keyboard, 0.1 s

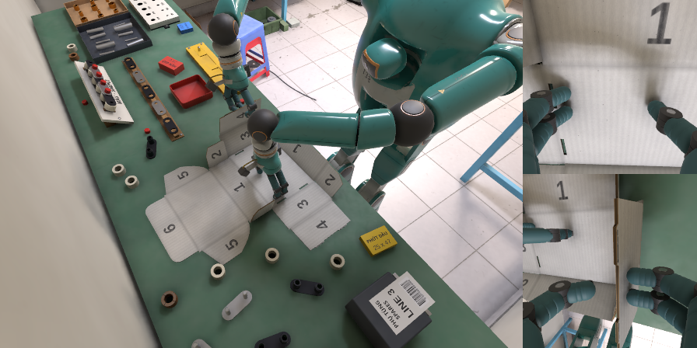R -53 629 651, 18 95 -26, -57 31 76, 28, tips 0 -22 130, 12 23 131, -12 23 131. L 18 732 487, 7 100 2, -55 2 83, 80, tips 0 49 145, 12 -48 147, -12 -48 147. Base. Camera 751, 0 82 57, 100 1 0

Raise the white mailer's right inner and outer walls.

R> a2 f2 w2 i2 j1 x4 index 0 -1 -1 L> x1
